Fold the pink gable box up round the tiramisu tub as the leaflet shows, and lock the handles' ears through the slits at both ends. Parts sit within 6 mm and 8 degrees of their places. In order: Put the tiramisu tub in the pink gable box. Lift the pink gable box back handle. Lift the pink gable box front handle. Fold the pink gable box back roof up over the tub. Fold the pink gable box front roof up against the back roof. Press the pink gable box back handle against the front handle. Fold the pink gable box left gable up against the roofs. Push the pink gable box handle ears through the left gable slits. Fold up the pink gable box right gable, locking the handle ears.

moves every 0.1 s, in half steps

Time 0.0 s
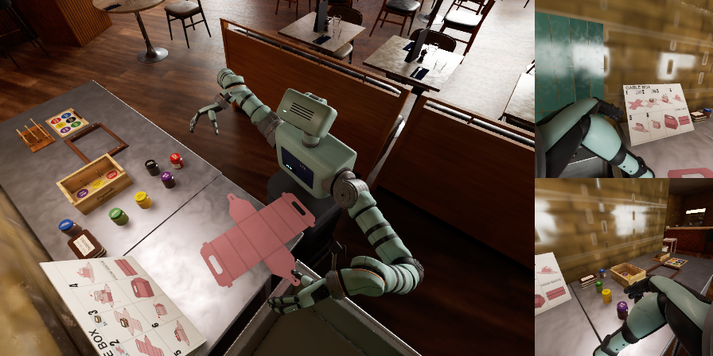C552 R437666434487567426402500518081t513490603i518589604m503590605e449670527 L507669295431562537560520578081t513510603i518411604m503411605e602699313

R502498502 L502496502
R502492504 L502490502e506484503
R504478504e502482502 L504476504e523456512
R506462505e504464502 L505460506498500502500e529432517
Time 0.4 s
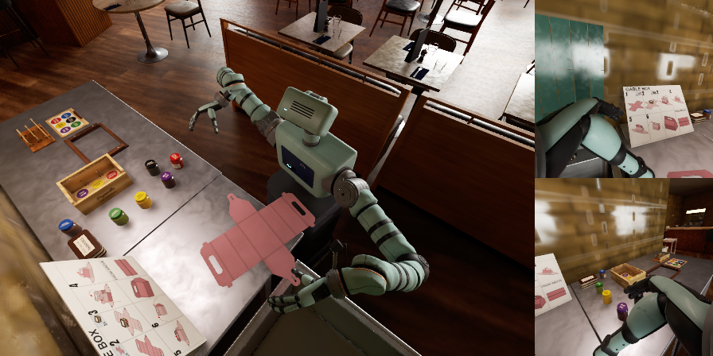C552 R437663434487567427402500518081t513490603i518589604m503590605e450668527 L507665295431562537560520578081t513510603i518411604m503411605e604694314

R506450505498500502500e506454503 L505450506e525424516
R504446504e508450503 L504446504e515426513
R500454502e510450505 L502454502e509438509
R498460500e510452505 L500458500e505446506
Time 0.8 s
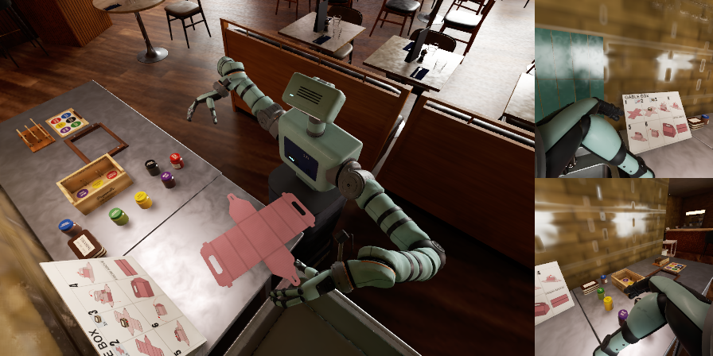C552 R438652435487566426402500518081t513490603i518589604m503590605e451657528 L508654296430561537560521577081t513510603i518411604m503411605e609678318

R500460500e510454505 L498460498e503450506
R500464502e510456505 L498464500e504454504
R500466502e507456507 L500466502e505454506
R500470502500500500500e506458505 L502472502e507456507
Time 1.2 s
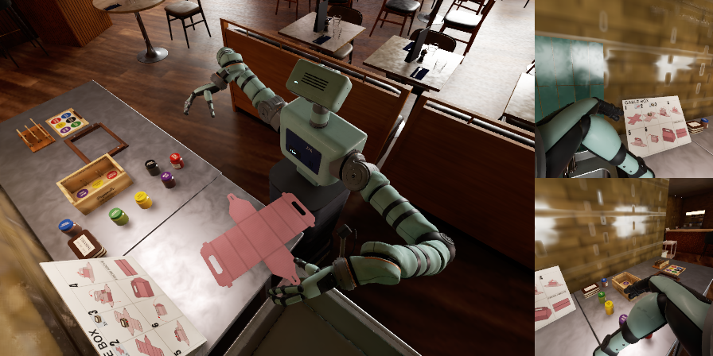C552 R437645434487566426402500518081t513490603i518589604m503590605e453647530 L507647295430561537560521577081t513510603i518411604m503411605e610667319

Re502478502 L500486500500500498500e505472506
hold
hold
hold
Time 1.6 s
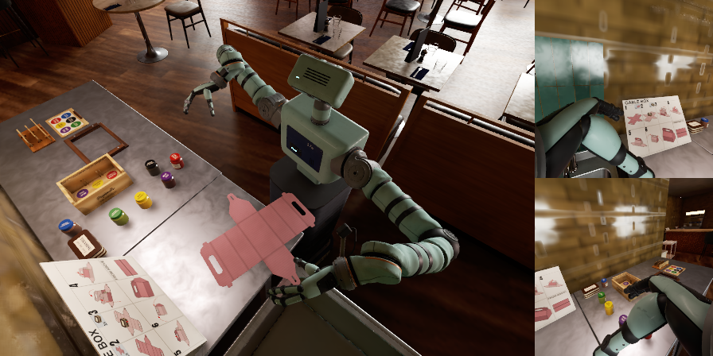C552 R437644434487566426402500518081t513490603i518589604m503590605e454645530 L507647295431562537560520577081t513510603i518411604m503411605e610663319

R500496500
R502496502500500500500
B499498503
B496494510
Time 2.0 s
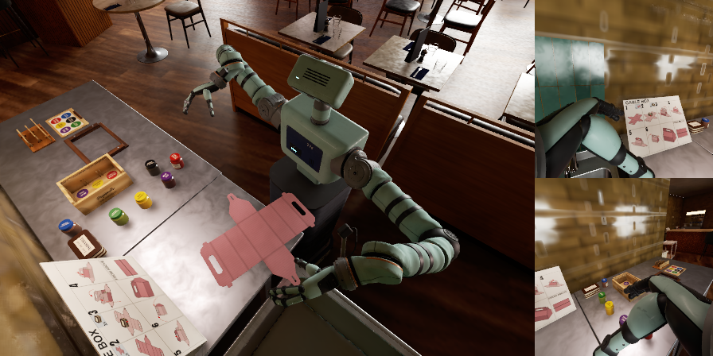C552 R437644434487566426401500517081t513490603i518589604m503590605e453644530 L508647295431562537559520578081t513510603i518411604m503411605e610663320

B493488519
B490482527
L499492514500500500500 B488477535
B485473543
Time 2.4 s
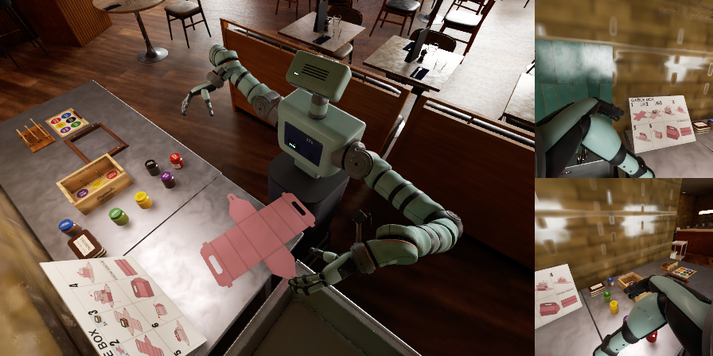C552 R436644433494566425400500508081t513490603i518589604m503590605e444645530 L520646302427562530552520583081t513510603i518411604m503411605e618663334

B483468550
B481464556
B479460562
L498496504 B478457567
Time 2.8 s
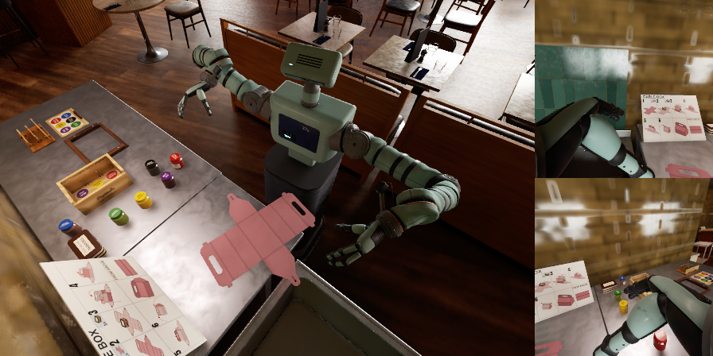C552 R434644431508566426401500490081t513490603i518589604m503590605e426644529 L540647317423562517536520591081t513510603i518411604m503411605e631663365

B477454572
B475451575
B474449578
B474449579
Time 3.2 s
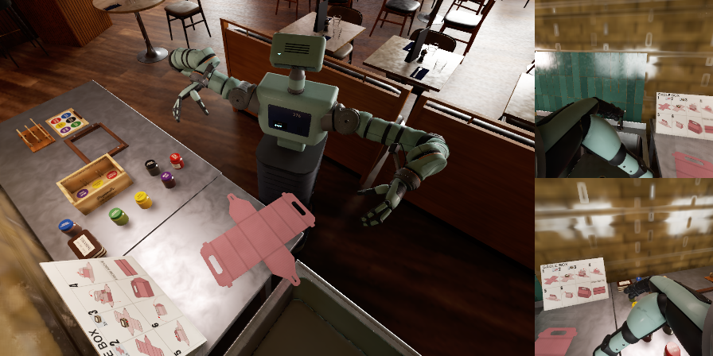C552 R432644429525566429406500466081t513490603i518589604m503590605e401645522 L562646344421562498513520597081t513510603i518411604m503411605e638663410

B474448579
B474448580
B475449579
B476450576
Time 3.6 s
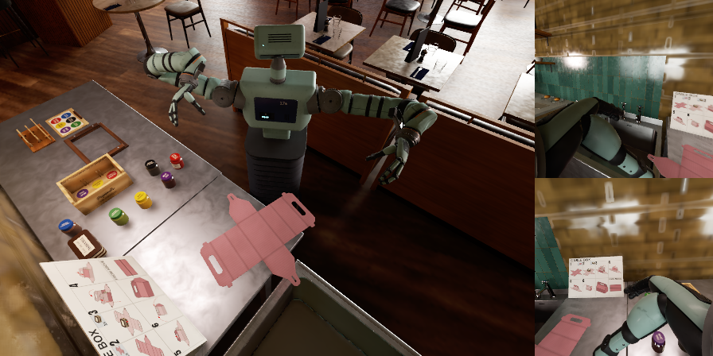C552 R430644426542566438417500444081t513490603i518589604m503590605e378644508 L577646375424562479489520597081t513510603i518411604m503411605e635663458

B476452573
B477455569
B478458565
B480462560
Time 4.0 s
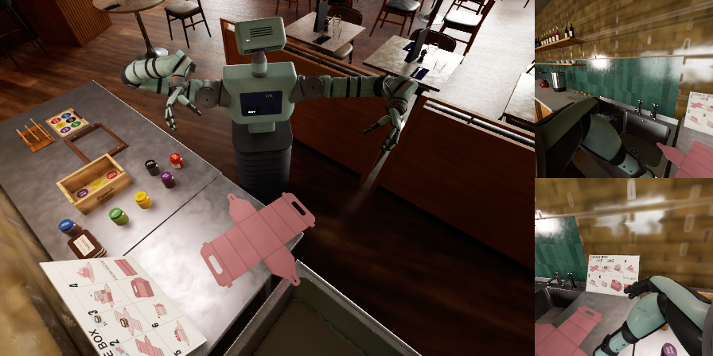C552 R428644423554566448431500428081t513490603i518589604m503590605e360644492 L583646404431562463469520593081t513510603i518411604m503411605e622663499

B482466553
B484470546
B487475540
B489480532
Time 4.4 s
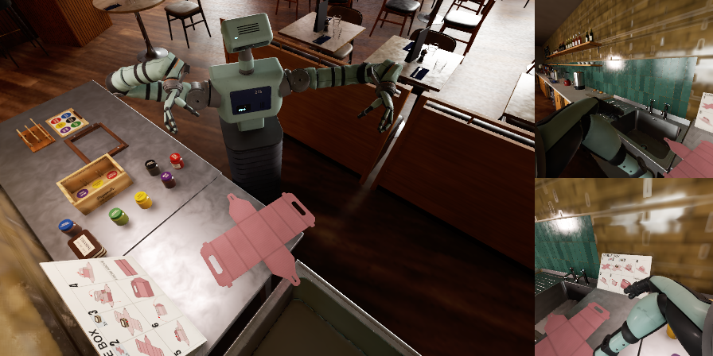C552 R428644421561566456441500419081t513490603i518589604m503590605e351644479 L584646424436562454456520588081t513510603i518411604m503411605e609663525

B491485524
B495490515
B498495506
hold
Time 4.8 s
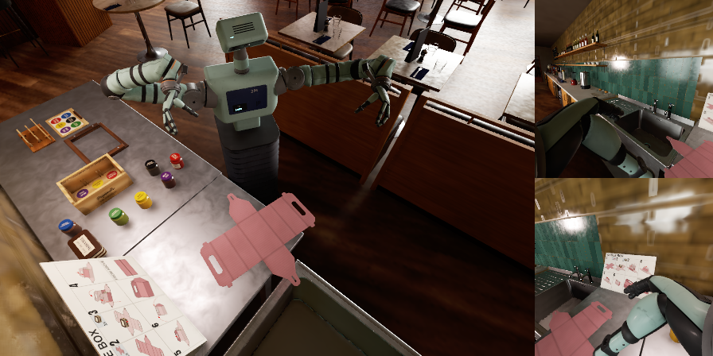C552 R428644420562566458444500417081t513490603i518589604m503590605e348644474 L584646429438562452453520586081t513510603i518411604m503411605e603663533

hold
hold
hold
hold
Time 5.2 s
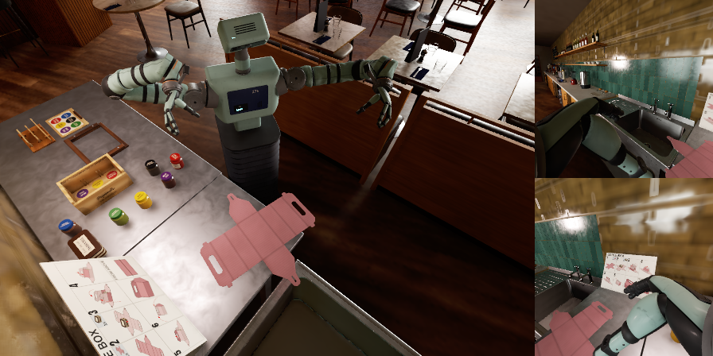C552 R429644420562566458444500417081t513490603i518589604m503590605e348644474 L585647428438562452453520586081t513510603i518411604m503411605e603663533

hold
hold
hold
hold
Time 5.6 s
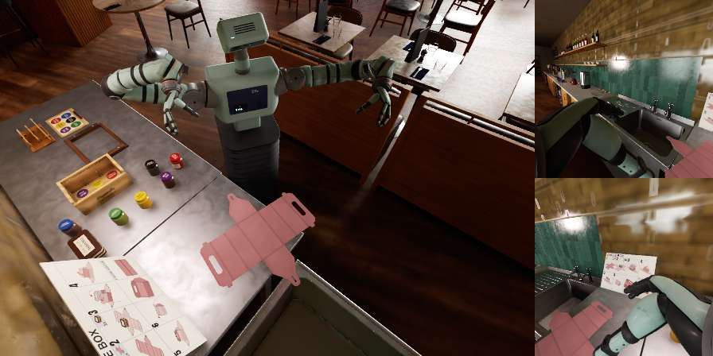C552 R429644420562566458444500417081t513490603i518589604m503590605e348644474 L584646428438562452453520586081t513510603i518411604m503411605e603663533

hold
R500500502502500496500
R502502502509498493500
R506506501515498485500
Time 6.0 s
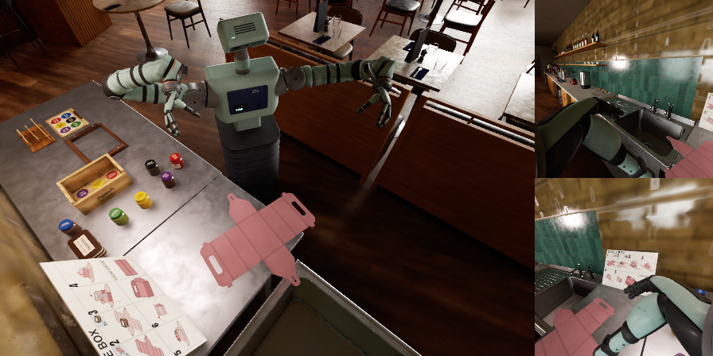C552 R430645420565566462445506417081t513490603i518589604m503590605e348645474 L584646428438562452453520586081t513510603i518411604m503411605e603663533

R510510499522498478500
R514512497531496471500
R518512498537496463500
R522506498542498455500
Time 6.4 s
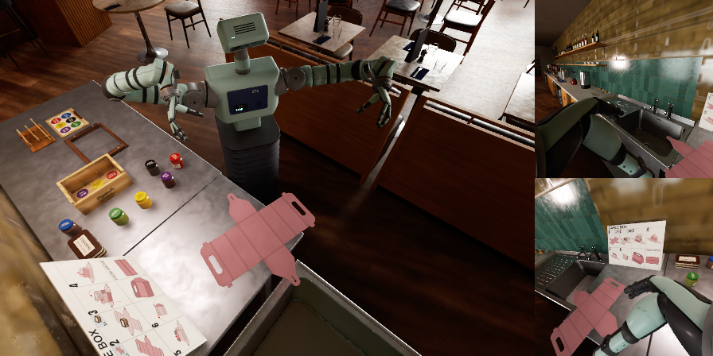C552 R434648420581555479453540422081t513490603i518589604m503590605e348646473 L584646428438562452453520586081t513510603i518411604m503411605e603663533

R524500496549502448500
R523490492555504439500e497516488
R521478484560508429500e497520486
R516464473567512423500e497518488
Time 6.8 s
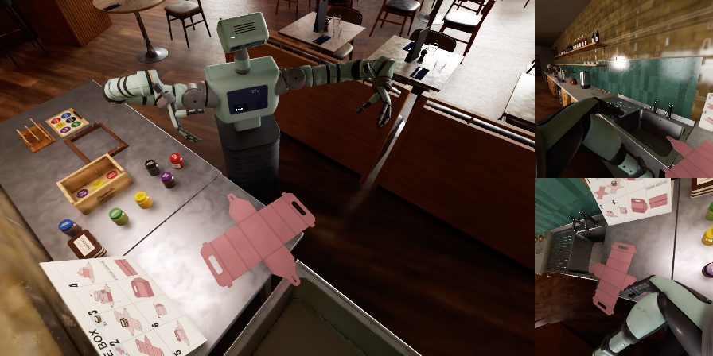C552 R440645418597522491477582447081t513490603i518589604m503590605e347648471 L584646428438562452453520586081t513510603i518411604m503411605e603663533

R506452458572518416500e499518488
R491444439576526410500e497522488
R471442417582530407500e497522486
R447444395585536403500e499520486
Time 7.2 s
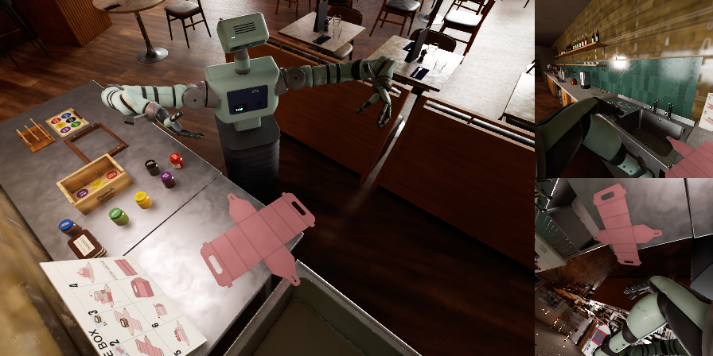C552 R437630400585462463544590509081t513490603i518589604m503590605e347651469 L584646428438562452453520586081t513510603i518411604m503411605e603663533

R420456377587542401500e499520488
R395478362591544399500e499520488
R376506357591548399500e501518484
R358536359589552399500e501520486
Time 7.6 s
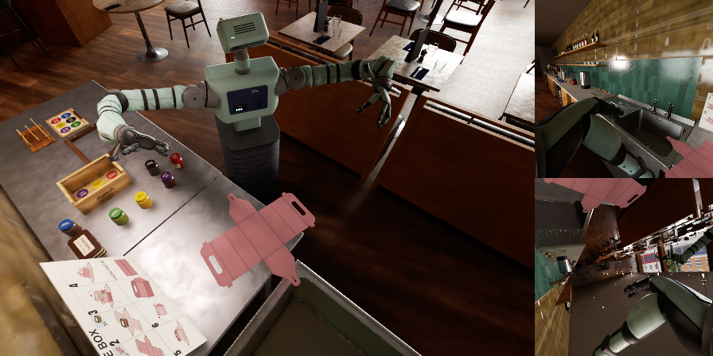C552 R410628367529463412595518524081t513490603i518589604m503590605e347655466 L584646428438562452453520586081t513510603i518411604m503411605e603663533

R345566370589554401500e501520488
R339592390585554403500e503514484
R337610412581556403500
R339620438575558404500
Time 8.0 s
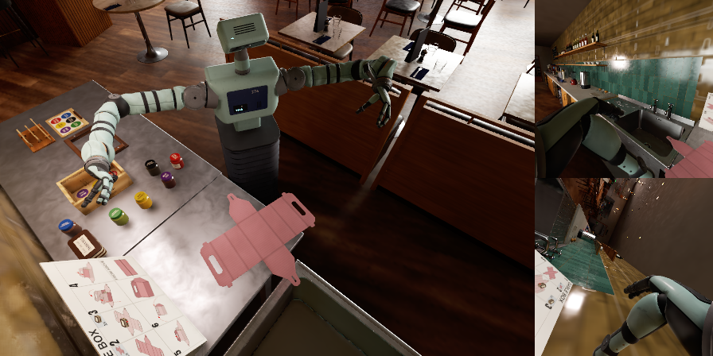C552 R373652343483524404580446472081t513490603i518589604m503590605e348658463 L584646428438562452453520586081t513510603i518411604m503411605e603663533

R344620464568560408500
R355614487562562411500
R367598509554562414500
R382584524543560419500
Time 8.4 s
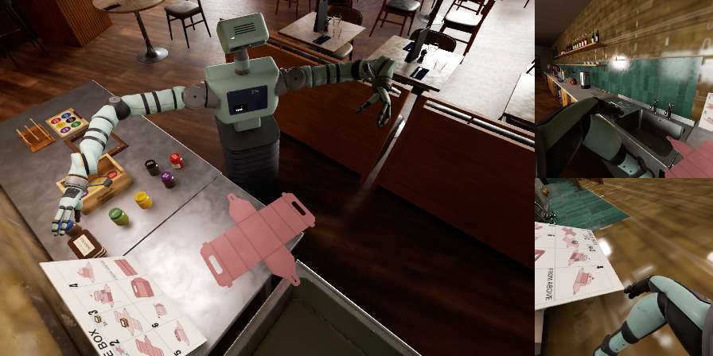C552 R342679342482575437511438423081t513490603i518589604m503590605e348659461 L584646428438562452453520586081t513510603i518411604m503411605e603663533

R399570531536558427500e505502492
R417556537530554434500
R432540538523548444500
R449530536518542453500
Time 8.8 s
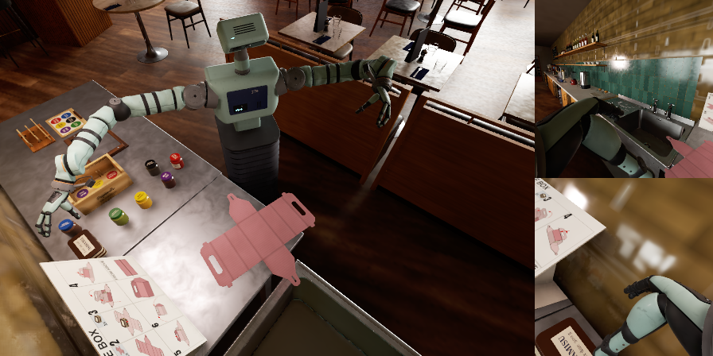C552 R325692350503591458455464419081t513490603i518589604m503590605e349660460 L584646428438562452453520586081t513510603i518411604m503411605e603663533

R463520529513532465500
R474512522508522475500
R487504515503514484500
R495500508503508494500
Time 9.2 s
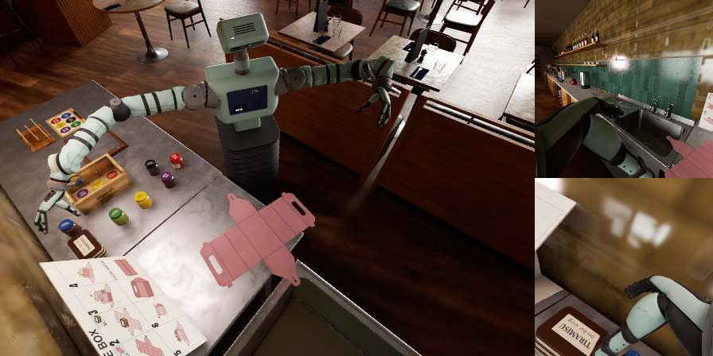C552 R321695354513591462437478425081t513490603i518589604m503590605e349661460 L584646428438562452453520586081t513510603i518411604m503411605e603663533

hold
hold
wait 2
R500494504
R500492504
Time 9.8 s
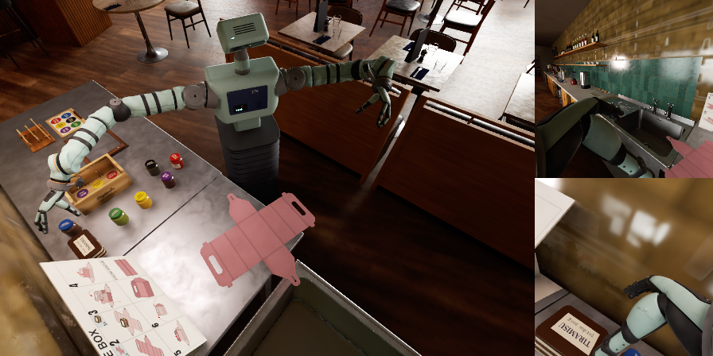C552 R320695354513592462437478426081t513490603i518589604m503590605e349661460 L584646428438562452453520586081t513510603i518411604m503411605e603663533

R502492504
hold
hold
hold
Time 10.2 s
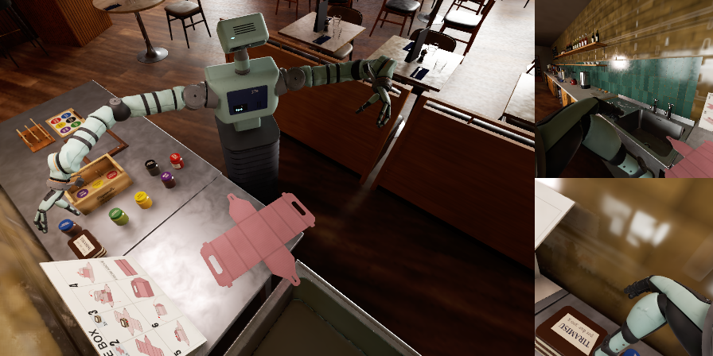C552 R321695355513592462437478426081t513490603i518589604m503590605e349660460 L584646428438562452453520586081t513510603i518411604m503411605e603663533

R507528493e505508490 L516522527497496492500
R514560483 L528548553494492481500e496520574
R514566481498498502500 L529556561494492479500e497554562
R514566481 L531556563494490479500
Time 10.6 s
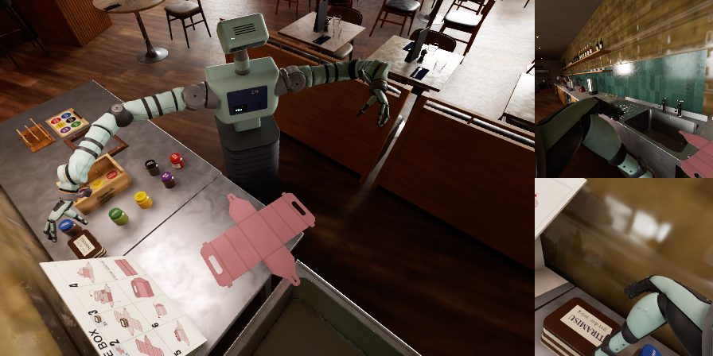C552 R323708351513592462438477425081t513490603i518589604m503590605e350665457 L590657438449567446451530582081t513510603i518411604m503411605e603669544

R516564481 L533556561494490477500
R514558481 L535554559494490477500
R511552485 L533556559494490479500
R509546489 L531558561494492479500
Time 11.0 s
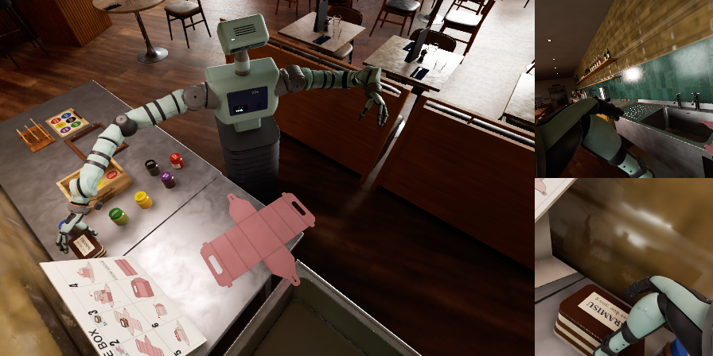C552 R326721346513592462438477425081t513490603i518589604m503590605e353673452 L597670451465570438451542576081t513510603i518411604m503411605e599690555

R509542491 L531558561494492477500
R509538491 L529554557496490480500
R505522492 L517532536499494488500
hold
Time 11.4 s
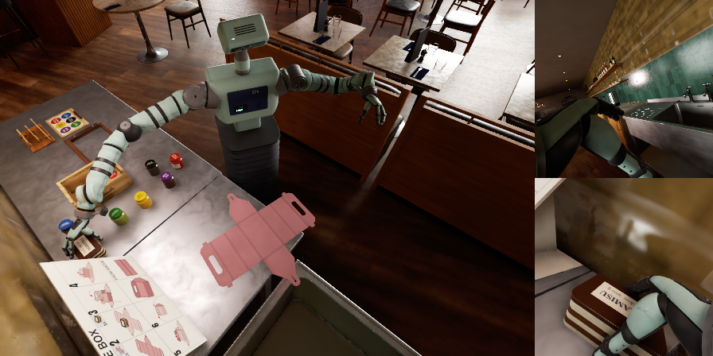C552 R327727345512591461438477425081t513488603i518591604m503590605e356678448 L603679460477572434453551572081t513510603i518411604m503411605e591704563

hold
Rm500497500 L498498498500500500500
Rm500495500
Rm500495500
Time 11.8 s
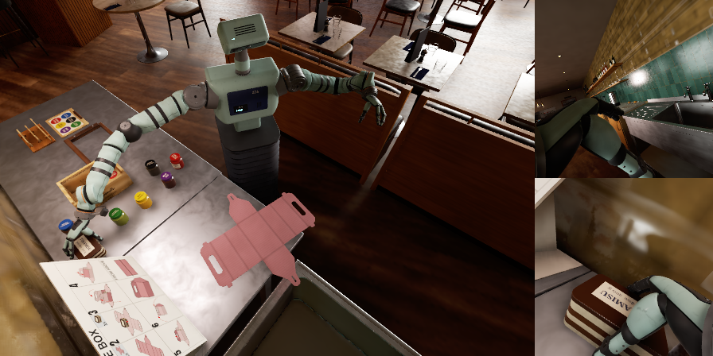C552 R327727345512591461438477425081t513488603i518591603m503586605e356679448 L603679460477572434453550572081t513510603i518411604m503411605e591705563

Rm500495500
Rm500495500
Rm500495500
Rm500495500
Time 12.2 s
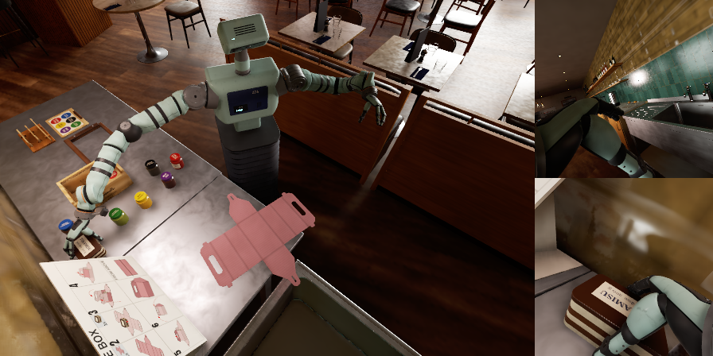C552 R327727345512591461438477425081t513488603i518591603m504580605e356679448 L603679460477572434453550572081t513510603i518411604m503411605e591705563

Rm500495500
Rm500495500
Rt500505501i500496501m500499500
Rt500513504i500491503m500497500
Rt500521504i499487504m500494500
Rt500521504i499486504m500492500
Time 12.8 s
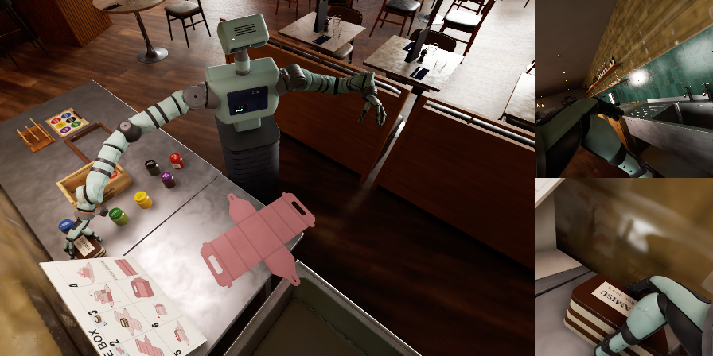C552 R327727344512591461438477425078t513494604i518590604m504578605e356679448 L603679460477572434453550572081t513510603i518411604m503411605e591705563

Rt500518503i499484504
Rt500516502m500491499
Ri499484504
hold
hold
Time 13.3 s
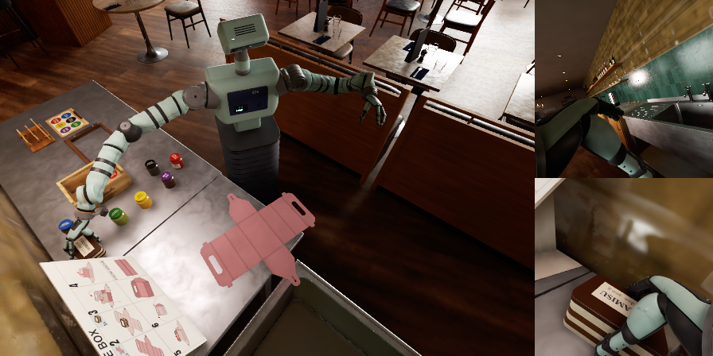C552 R327727344512591461438476425076t513495605i518590604m503577605e356679448 L603679460477572434453550572081t513510603i518411604m503411605e591705563

hold
hold
L498494502
hold
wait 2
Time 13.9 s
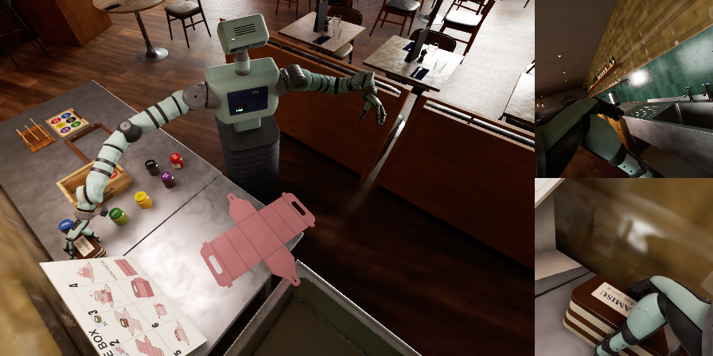C552 R327727344512591461438476425076t513495604i518589604m503577605e356679448 L603679460477572434453550572081t513510603i518411604m503411605e591704563

R497482510 L512522525497496492500
R492458517 L526548550494492481500
R486432523 L531554561492490479500
R485414529 L531556563494490479500
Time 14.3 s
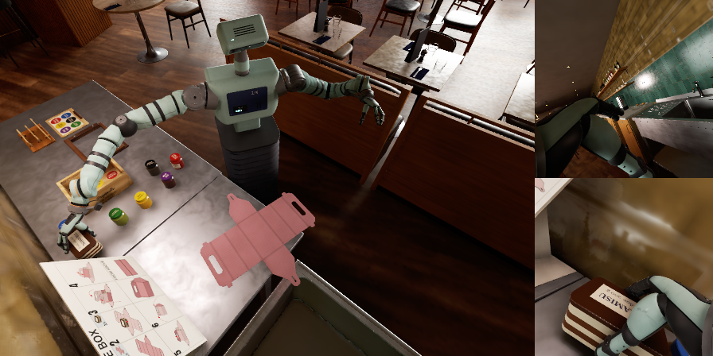C552 R325718347512591462438477425076t512493604i518586605m503576606e353673452 L608689470490571430456560567081t513510603i518411604m503411605e582716568

R485404531 L533558563494490479500
R485402531 L531554555494492481500e433556512
R492408527t502519503i499491502m501494499 L519534532497496488500e460534503
R506418525500496498500 L507510511500498496500e488510501
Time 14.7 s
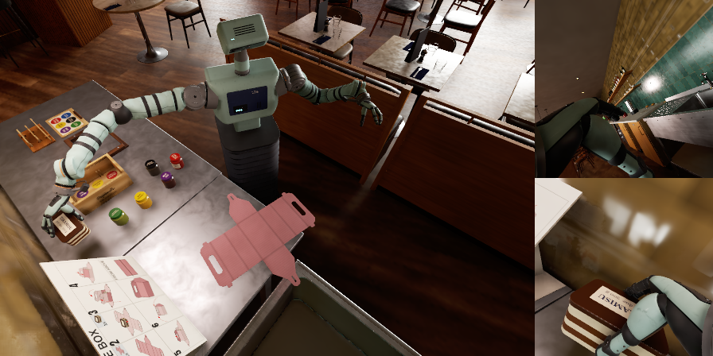C552 R322698353513591461438477425075t511493604i518584606m503576606e349663459 L613698479502569427460567562081t513510603i518411604m503411605e568727572

R536442521500492498500
R569468516500490500500
R591484516500486500500
R603490515500484500500
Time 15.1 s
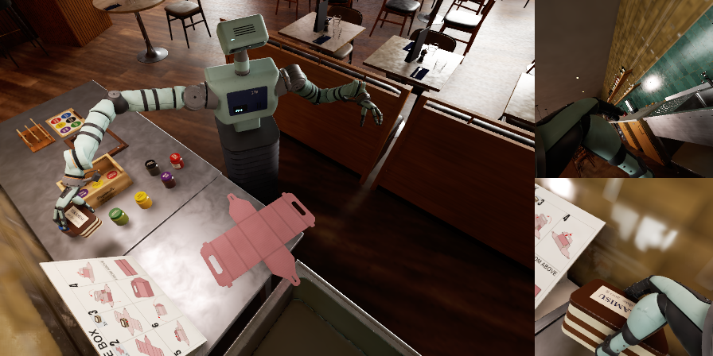C552 R338693357516591463445477420075t511493604i518585606m503576606e348655465 L613698479502569428460567563081t513510603i518411604m503411605e568727572

R607492513500484500500t503518503i499491502
R607494511500484498500
R607496511500484498500
R607496511500482498500
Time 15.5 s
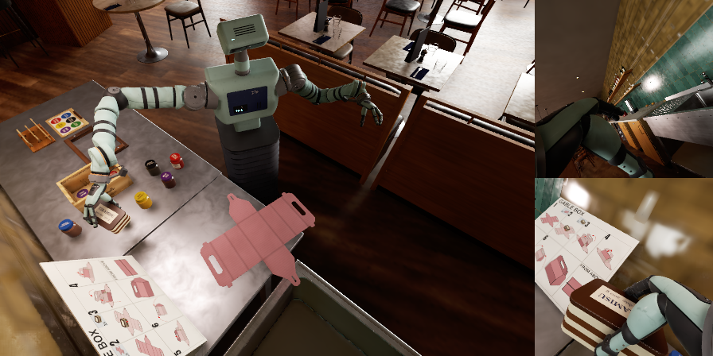C552 R361693359520591465455477414075t513493604i518585606m503576606e347653467 L613698479502569428460567563081t513510603i518411604m503411605e568727572

R607494511500482498500
R607494513500484500500
R607494513500484500500
R605494511500484498500
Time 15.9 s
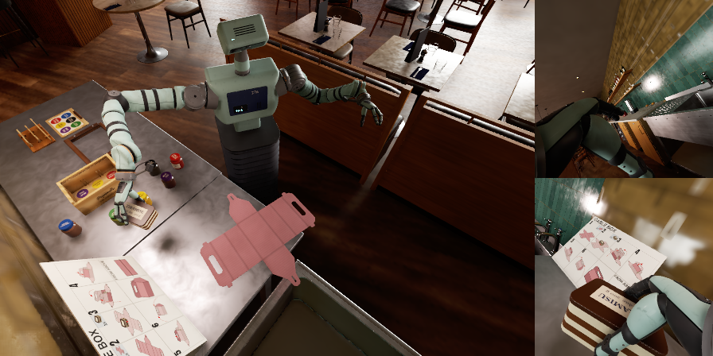C552 R385693362524592467465477409075t513493604i518585606m503576606e348655464 L613698479502569428459567563081t513510603i518411604m503411605e568727572

R605496511500484498500
R605496513500482500500e515518463
R603494513500482500500
R603494513500484498500
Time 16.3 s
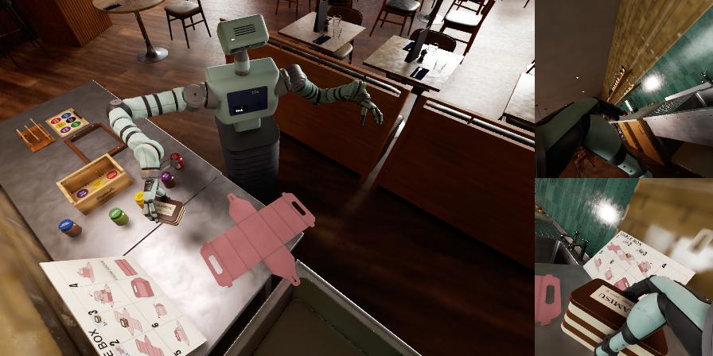C552 R409693364528592471477477405075t513493604i518585606m503576606e351660456 L613698479502569428459567563081t513510603i518411604m503411605e568727572

R603496513500484498500
R603494511500484500500i499492502m501494500
R605494511500484500500
R603494513500484498500
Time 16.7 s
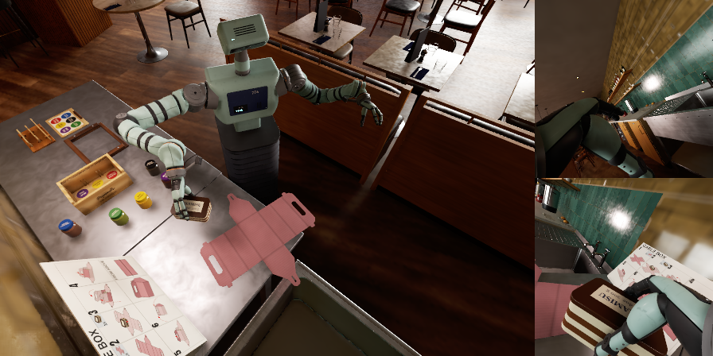C552 R432693366531592475489477403075t513494604i517585606m503577606e359667444 L613699479502569428459567563081t513510603i518411604m503411605e568727572

R603494513500484498500
R603496513500484500500t501517503m500492499
R601494513500484500500
R601494513498484500500e564510455
